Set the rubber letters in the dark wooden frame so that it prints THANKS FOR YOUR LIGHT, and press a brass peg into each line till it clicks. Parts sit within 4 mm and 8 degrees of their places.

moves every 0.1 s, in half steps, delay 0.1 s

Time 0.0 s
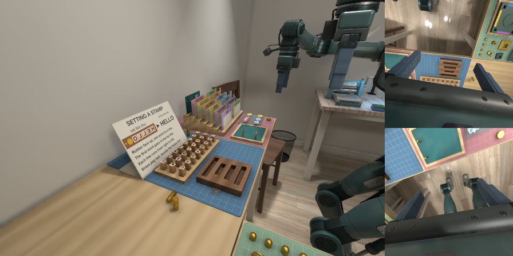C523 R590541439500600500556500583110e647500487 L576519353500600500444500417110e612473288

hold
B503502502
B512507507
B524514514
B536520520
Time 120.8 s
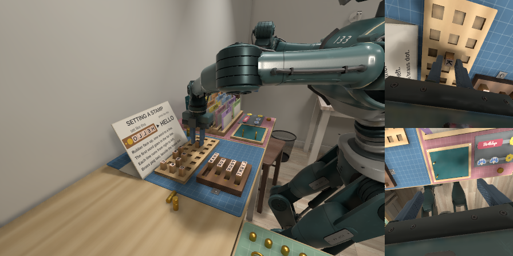C523 R568541447500600500539500592110e603501512 L503589413499600499588500452026e521510345

L500500500500500500497
L500500500500500500497
L500500500500500500477
hold
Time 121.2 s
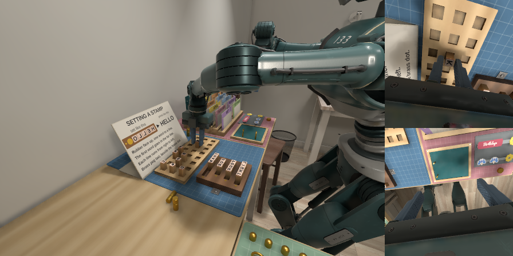C523 R568541447500600500539500592110e603501512 L503589413499600499588500452019e521510345

hold
hold
L500496500
L500474500e498480496
L499450494e499468490
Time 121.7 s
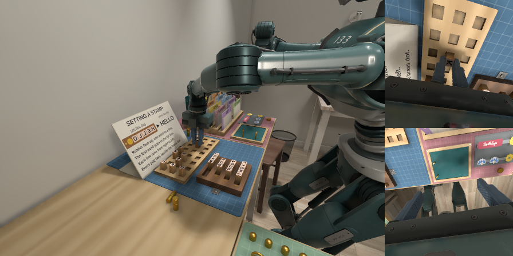C523 R568541447500600500539500592110e603501512 L503589413499600499588500452015e521510345

L501440472e500462464
L504446443
L507468415
L507488399
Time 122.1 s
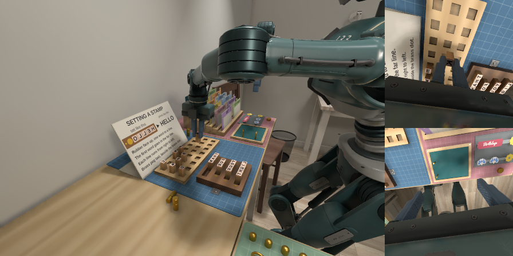C523 R568541447500600500539500592110e603501512 L503578407499600500588501452015e521502337

L506502391
L506504391
L513510400
L518520413
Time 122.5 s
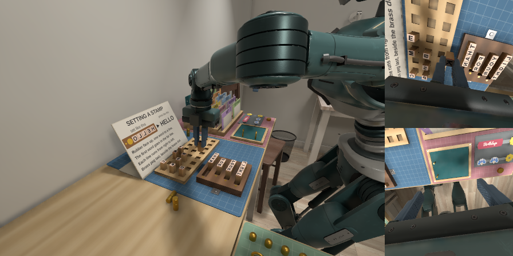C523 R568541447500600500539500592110e603501512 L505576385499600500588501452015e525501315

L524534447
L526540479e506510485
L518526498
L506508501
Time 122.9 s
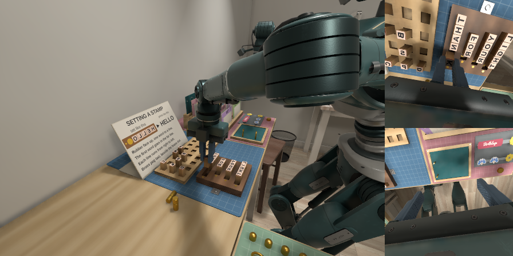C523 R568541447500600500539500592110e603501512 L510583373500600500588500452015e530504305

hold
hold
hold
L500504502
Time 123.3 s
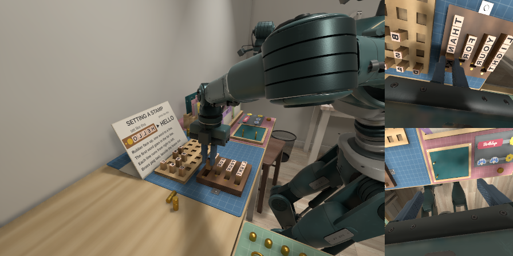C523 R568541447500600500539500592110e603501512 L511584373500600500588500452015e530504305

L500508504
L500510502
L500510500
L500512500
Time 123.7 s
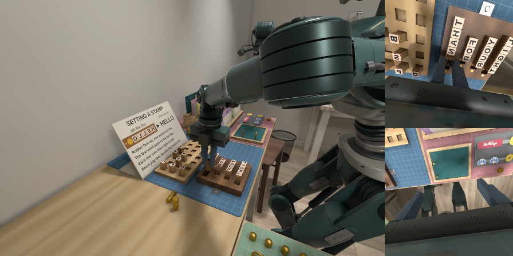C523 R568541447500600500539500592110e603501512 L511585373500600500588500452015e529504305

L500512502
L500510502
L500510502
L500510500
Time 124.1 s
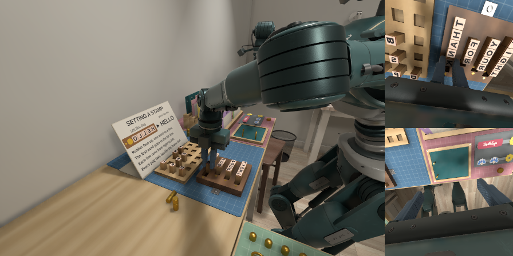C523 R568541447500600500539500592110e603501512 L511588373500600499588500452015e529505306

L500508500
hold
hold
L500500500
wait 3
L500500500500500500510
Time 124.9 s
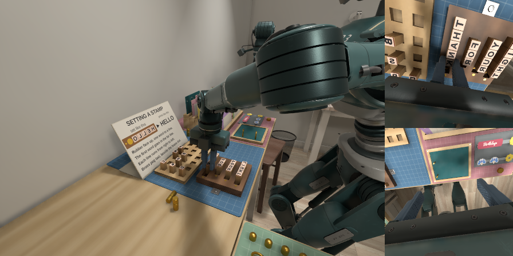C523 R568541447500600500539500592110e603501512 L511589373500600500588500452015e529506306

L500500500500500500508
hold
hold
L500492500
L498472502
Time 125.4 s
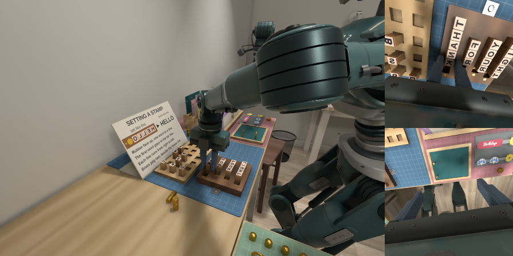C523 R568541447500600500539500592110e603501512 L511589373500600499588500452023e529506306

L489460505500512500500
L475468509500544500500
L459482515500576500500
L450492518500594500500
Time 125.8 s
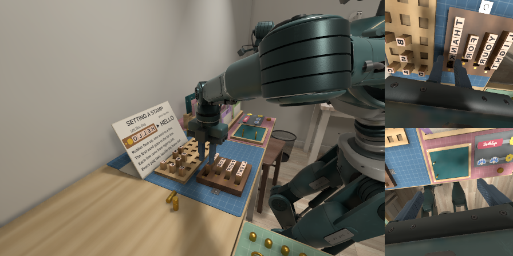C523 R568541447500600500539500592110e603501512 L508582375500600500581500441023e529504306

L446498520500598498503
L444500522500600500500e484498540
L444500520502602500500
L444500520502602500500
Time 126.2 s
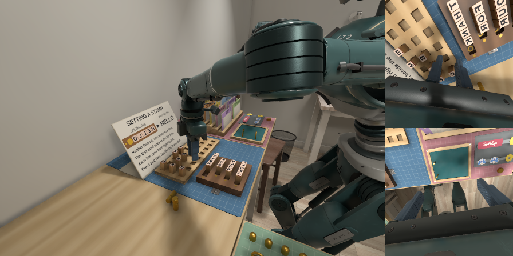C523 R568541447500600500539500592110e603501512 L497581379500600499523499403026e526504313

L452504517500590502500
L463512514500568502500
L475514509500544502500
L488510503500520500500
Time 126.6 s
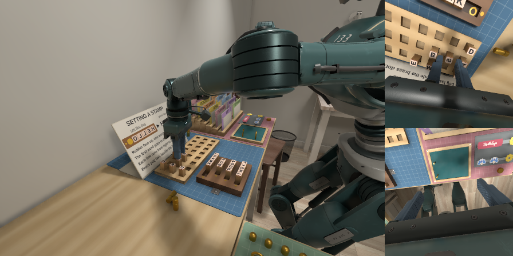C523 R568541447500600500539500592110e603501512 L487582382500600500461500408026e524506320

hold
hold
hold
hold
L500512500
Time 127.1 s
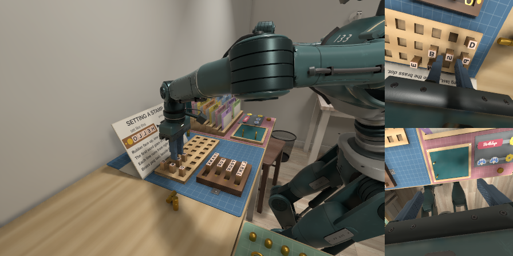C523 R568541447500600500539500592110e603501512 L485584383500600500453500412026e523507322

L500524500
L500528500
L500522500500500502497
L500512500500500502497
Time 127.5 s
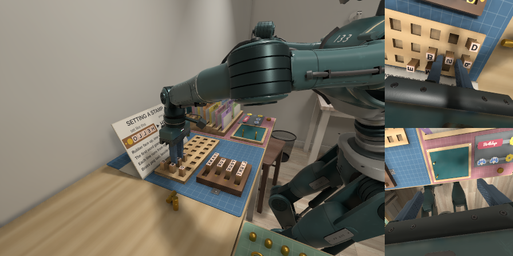C523 R568541447500600500539500592110e603501512 L485588383500600500453500412025e523509322

L500504500500500500477
hold
hold
hold
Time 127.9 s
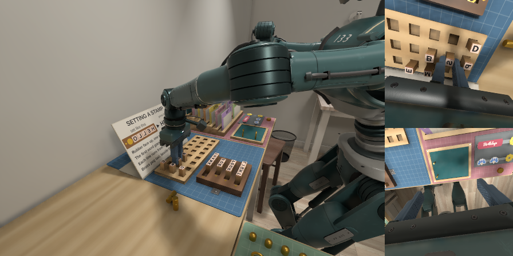C523 R568541447500600500539500592110e603501512 L485589383500600500453500412015e523509323

L500496500
L500478500
L502458500
L509448495500494500500
L517450488500482500500e506468479
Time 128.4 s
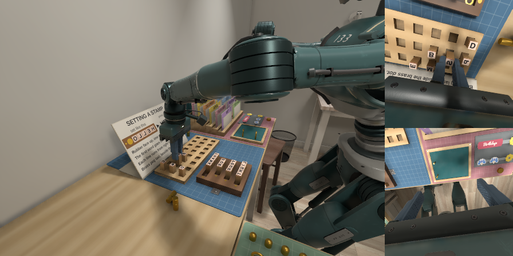C523 R568541447500600500539500592110e603501512 L486583383500600500453500412015e523507322

L520462484500452500500
L524478481500424500500
L528492479500412498500
L532498476500410498500
